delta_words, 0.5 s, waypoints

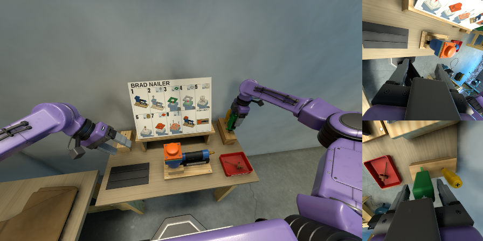R 318 514 500, -1 100 -1, -5 1 100, 72. L -238 414 251, 49 87 7, 86 -50 12, 70. Base. Camera 1469, 0 72 69, 100 0 0

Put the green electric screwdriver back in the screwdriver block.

R right 1 up 73 near 15 tipaway 0 L right 0 B500500500
